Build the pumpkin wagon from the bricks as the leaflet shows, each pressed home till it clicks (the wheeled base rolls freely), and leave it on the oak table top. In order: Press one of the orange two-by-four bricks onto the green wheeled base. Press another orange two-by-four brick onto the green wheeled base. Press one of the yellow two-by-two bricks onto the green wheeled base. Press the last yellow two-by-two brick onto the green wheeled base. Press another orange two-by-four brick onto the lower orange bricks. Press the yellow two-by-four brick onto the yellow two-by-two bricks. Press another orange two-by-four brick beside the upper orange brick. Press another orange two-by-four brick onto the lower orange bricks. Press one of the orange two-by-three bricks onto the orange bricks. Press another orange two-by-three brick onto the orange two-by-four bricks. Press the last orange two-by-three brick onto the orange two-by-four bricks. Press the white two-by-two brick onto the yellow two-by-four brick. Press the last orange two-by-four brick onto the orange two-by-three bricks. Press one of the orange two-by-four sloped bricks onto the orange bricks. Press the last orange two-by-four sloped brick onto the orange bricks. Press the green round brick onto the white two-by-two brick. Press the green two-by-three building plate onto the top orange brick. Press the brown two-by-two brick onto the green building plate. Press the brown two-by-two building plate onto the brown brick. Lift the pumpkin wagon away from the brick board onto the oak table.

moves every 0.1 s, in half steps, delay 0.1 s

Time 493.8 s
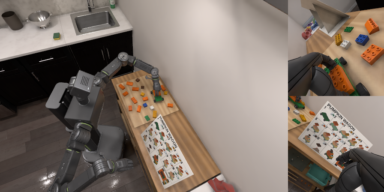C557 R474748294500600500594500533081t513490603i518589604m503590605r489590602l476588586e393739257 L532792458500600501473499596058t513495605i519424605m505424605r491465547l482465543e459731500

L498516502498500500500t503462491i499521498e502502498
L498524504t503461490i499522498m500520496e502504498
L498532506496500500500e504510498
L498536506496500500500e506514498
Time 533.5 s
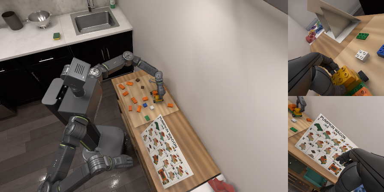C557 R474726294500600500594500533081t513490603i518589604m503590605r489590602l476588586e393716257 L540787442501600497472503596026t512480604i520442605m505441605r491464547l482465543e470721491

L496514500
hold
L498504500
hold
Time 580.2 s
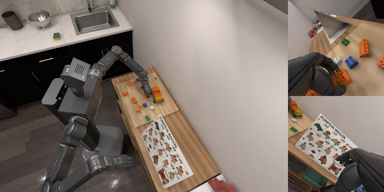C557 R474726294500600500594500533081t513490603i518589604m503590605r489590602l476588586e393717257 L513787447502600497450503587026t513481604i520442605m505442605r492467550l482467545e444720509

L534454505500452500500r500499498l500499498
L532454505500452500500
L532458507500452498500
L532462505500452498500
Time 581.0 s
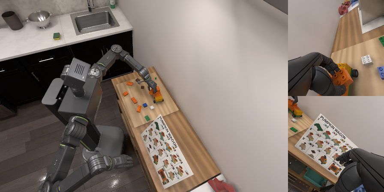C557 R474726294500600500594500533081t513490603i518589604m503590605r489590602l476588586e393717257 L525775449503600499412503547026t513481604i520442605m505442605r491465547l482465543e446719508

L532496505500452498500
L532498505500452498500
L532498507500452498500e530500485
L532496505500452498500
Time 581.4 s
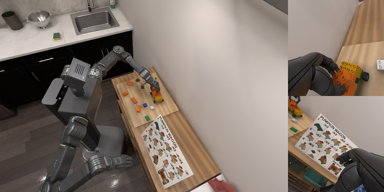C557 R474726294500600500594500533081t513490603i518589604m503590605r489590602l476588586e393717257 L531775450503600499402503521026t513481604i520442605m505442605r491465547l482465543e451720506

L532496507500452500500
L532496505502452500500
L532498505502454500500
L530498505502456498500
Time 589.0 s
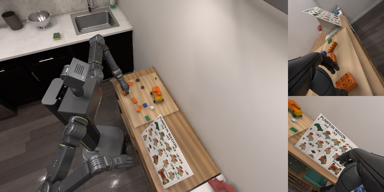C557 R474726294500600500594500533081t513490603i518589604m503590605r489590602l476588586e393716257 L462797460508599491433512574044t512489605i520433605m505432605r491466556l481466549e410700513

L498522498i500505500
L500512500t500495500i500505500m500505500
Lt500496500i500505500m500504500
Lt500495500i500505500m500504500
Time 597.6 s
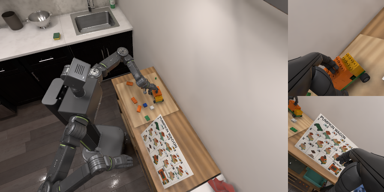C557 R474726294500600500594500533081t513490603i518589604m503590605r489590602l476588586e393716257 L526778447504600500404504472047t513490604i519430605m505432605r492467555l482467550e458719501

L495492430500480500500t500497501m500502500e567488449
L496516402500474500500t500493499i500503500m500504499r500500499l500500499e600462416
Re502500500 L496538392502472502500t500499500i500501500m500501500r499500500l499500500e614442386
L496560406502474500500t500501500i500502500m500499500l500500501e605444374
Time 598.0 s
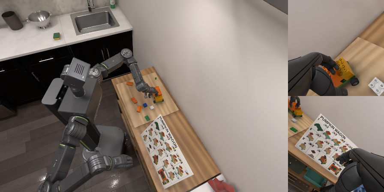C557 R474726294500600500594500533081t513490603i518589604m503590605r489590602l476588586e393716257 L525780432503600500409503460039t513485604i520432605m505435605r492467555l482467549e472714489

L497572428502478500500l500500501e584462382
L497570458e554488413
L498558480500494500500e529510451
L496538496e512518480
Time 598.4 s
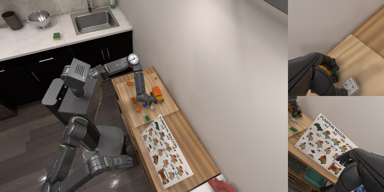C557 R474726294500600500594500533081t513490603i518589604m503590605r489590602l476588586e393716257 L525791423503600502413504451043t513488605i520433605m505433605r491467555l482467550e483710473

Le504514492
hold
hold
hold
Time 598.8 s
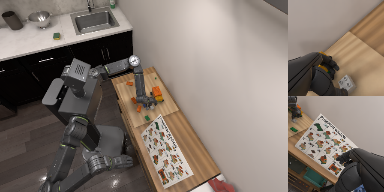C557 R474726294500600500594500533081t513490603i518589604m503590605r489590602l476588586e393717257 L525794423503600502413504451043t513488605i520433605m505433605r491467555l482467550e484712473

hold
L498510502
L496520502
L496530502
L496534502t500497500i500503500m500503500
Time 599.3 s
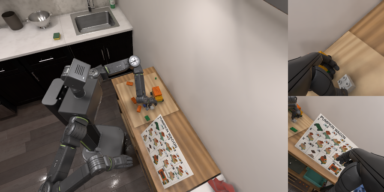C557 R474726294500600500594500533081t513490603i518589604m503590605r489590602l476588586e393717257 L524796423503600502413503451043t513488605i520433605m505433605r491467555l482467550e484713472

L496530502t500495500i500505500m500505500
L496524502t500495500
Lt500495500i500504500m500505500
L498506502t500496500i500504500m500505500
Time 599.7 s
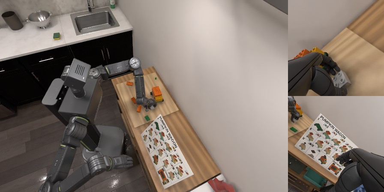C557 R474726294500600500594500533081t513490603i518589604m503590605r489590602l476588586e393717257 L524801423503600502413503451034t513484605i520437605m505437605r491467555l482467550e484716471

Lt500496500i500504500m500505500
Lt500495500i500504500m500505500
Lt500499500i500499500m500501500
Lt500492498i499502500m500503499r500500499l500500499
Lt501484496i499506499m500507498r501500498l501500498
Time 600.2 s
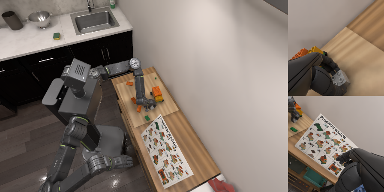C557 R474726294500600500594500533081t513490603i518589604m503590605r489590602l476588586e393717257 L524801423503600502413503451029t513482605i520440605m505441606r491467555l482467550e484716471

Lt502480494i499509498m500509496
L498494502i499509498r500500497l501500498
L498482502t501481494i499510497m500511496l501500498
L500462502i499510498r500500498e498474506
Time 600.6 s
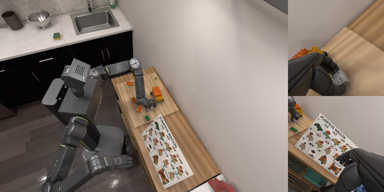C557 R474726294500600500594500533081t513490603i518589604m503590605r489590602l476588586e393717257 L524801423503600502413503451026t513480604i520440605m505441605r492467553l483467548e484716472

L502442504r500500498l500500498e494462510
L508422512500504500500r500500498l500500498e486452522
L519410526500508500500e477446534
L533408543500516500500r500500498l500500498
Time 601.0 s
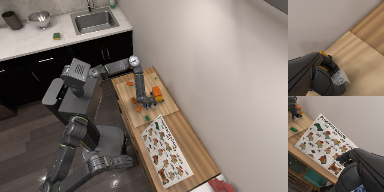C557 R474726294500600500594500533081t513490603i518589604m503590605r489590602l476588586e393717257 L525791424503600502412504452026t513480604i520441605m506441605r492467551l482467546e482709475

L547418561500520500500
L555434571500524500500
L559450573500526500500
L551470563500524500500t502481495r500499499l500499499
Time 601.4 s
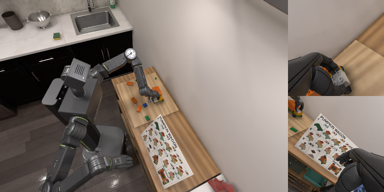C557 R474726294500600500594500533081t513490603i518589604m503590605r489590602l476588586e393717257 L533778433503600501407503463026t513480604i520441605m506441605r492467549l482467544e475703485

L537492547500518498500e477512530
L521506530e488520518
hold
Lm499510497r500499499l500499500
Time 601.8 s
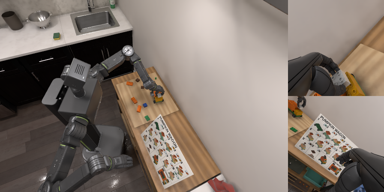C557 R474726294500600500594500533081t513490603i518589604m503590605r489590602l476588586e393716257 L540776441503600501404503472026t513480604i520441605m506441605r492466548l482466543e472704489

hold
hold
hold
L498504498498502500500r499499499l500499499
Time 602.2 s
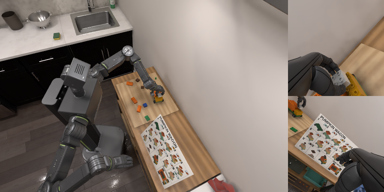C557 R474726294500600500594500533081t513490603i518589604m503590605r489590602l476588586e393716257 L540776441504600501404504472026t513480604i520441605m505441605r492465547l482465543e471705489

L500508496496504498500
L500514496
L498520498
L496524502
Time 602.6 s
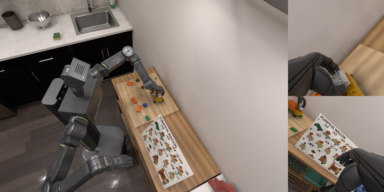C557 R474726294500600500594500533081t513490603i518589604m503590605r489590602l476588586e393716257 L540779440504600499404504474026t513480604i520441605m505441605r491464547l481464542e472706489

L496524504
L498522504
L498518504
L498512502
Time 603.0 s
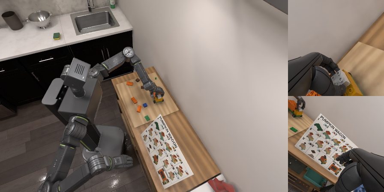C557 R474726294500600500594500533081t513490603i518589604m503590605r489590602l476588586e393716257 L540783441504600499404504474026t513480604i520441605m505441605r491464547l481464542e472708489

hold
hold
hold
hold
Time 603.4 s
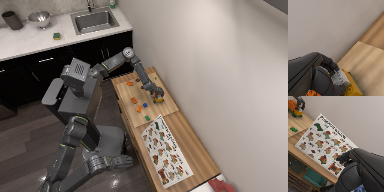C557 R474726294500600500594500533081t513490603i518589604m503590605r489590602l476588586e393716257 L540783441505600499404504474026t513480604i520441605m505441605r491464547l481464542e472708489

L498504502t502476493i499511497m500512496
L498508502t504466486i498517495m499517493l500501501
L498512502t504465484i498517494m499518492
L498516502t504464484i498518494m499519492
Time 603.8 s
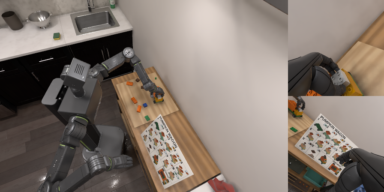C557 R474726294500600500594500533081t513490603i518589604m503590605r489590602l476588586e393716257 L540783441505600499404504474025t513480604i520441605m504442605r491464547l481465543e472709489

L498518504
L498518504
L498516504
hold
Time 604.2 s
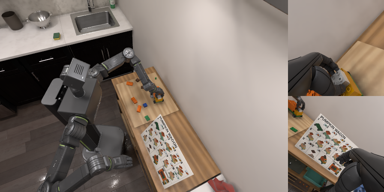C557 R473726294500600500594500533081t513490603i518589604m503590605r489590602l476588586e393716257 L540784440505600499404505474025t513479604i520441605m504442605r491464547l481465543e472709489

hold
hold
hold
hold
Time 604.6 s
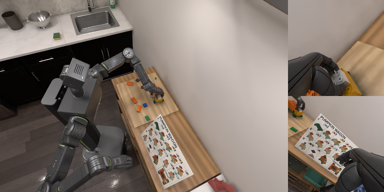C557 R473726294500600500594500533081t513490603i518589604m503590605r489590602l476588586e393716257 L540784440505600499404505474025t513479604i520441605m504442605r491464547l481465543e473709489

L498508504t502474491i499513496m500513495
L498500502500500500500t501492498i500504499m500504499
L498498500t500501500i500499500m500499500
L498496500
L498484502i500499500
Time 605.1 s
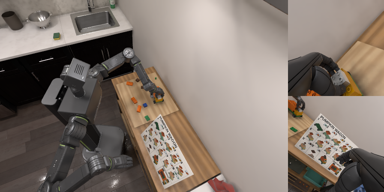C557 R474726294500600500594500533081t513490603i518589604m503590605r489590602l476588586e393716257 L540784440505600499404504474029t513482604i520440605m504440605r491464547l481465543e472709489

L494468502500502500500t500501500i500499500m500499500e494480504
L482456500500510500500t500505500i500495500m500495500r500500501l500500501
L466454501500520500500t500512499i500489500m500488500r500500503
L448468503500532502500t500515500i500484500m501484500r501503504l501501504
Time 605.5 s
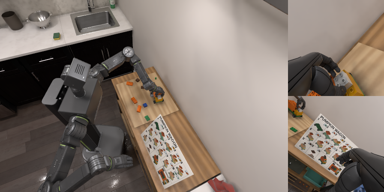C557 R474726294500600500594500533081t513490603i518589604m503590605r489590602l476588586e393717257 L539779440505600499403505477034t512484604i520437605m504437605r491464547l481465544e470706492

L434486503500540502500t500517500i500482500m501482500r500501505l501501503
L426500503500544502500t500513500i500486500m501486500r500501503e439520551
L424506504500546502500i500493500m500493500r500500502l501501503
L424508504500546502500r500500502
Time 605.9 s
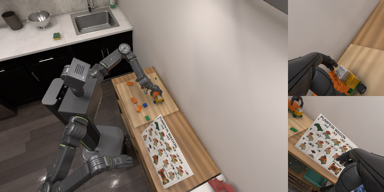C557 R474726294500600500594500533081t513490603i518589604m503590605r489590602l476588586e393717257 L528776441504600499400504499073t512503604i520417605m505418605r491466552l482466547e460708500

L424512504500546502500
L424518502500546502500r500500502l500500502e435526539
L424524504500546502500r500500502l500500501
L424530504500546502500
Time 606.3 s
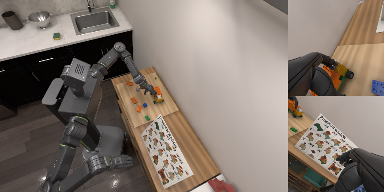C557 R474726294500600500594500533081t513490603i518589604m503590605r489590602l476588586e393717257 L515779441503600498403503526075t512505604i520416605m505417605r492466554l482467550e448712507

L424534504502546502500
L424536502502546502500
L424536502502546502500
L424534502500546502500
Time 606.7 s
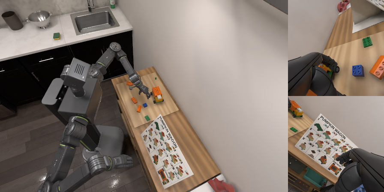C557 R474726294500600500594500533081t513490603i518589604m503590605r489590602l476588586e393717257 L503784442502600499414502551075t512505604i520416605m505417605r492466555l482467550e439715511

L426534503500546502500
L428534503500544502500
L432532501502542502500
L446526501502534502500
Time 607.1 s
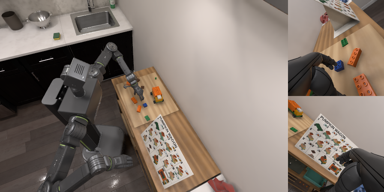C557 R474726294500600500594500533081t513490603i518589604m503590605r489590602l476588586e393716257 L490790442501600499431501572075t512505604i520416605m505417605r492466555l482467550e431717513

L460518501500526502500
L476510500
L486504500500506500500
hold
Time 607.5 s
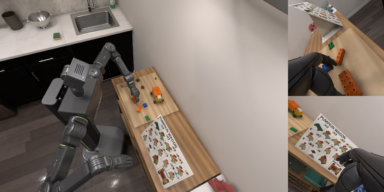C557 R474726294500600500594500533081t513490603i518589604m503590605r489590602l476588586e393716257 L484793442500600500441500581075t512505604i520416605m505417605r492466555l482467550e429717513

hold
hold
L498510500
L498522500
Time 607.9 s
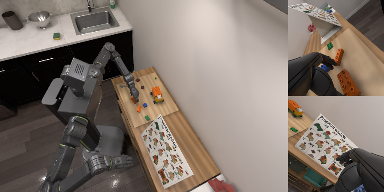C557 R474726294500600500594500533081t513490603i518589604m503590605r489590602l476588586e393716257 L484794442500600500442500581075t512505604i520416605m505417605r492466555l482467550e429718513

L496534498
L496538500t500496500i500503500m500503500
L498534500t500494500i500505500m500505500e518508494
L498526500t500494500e512508494
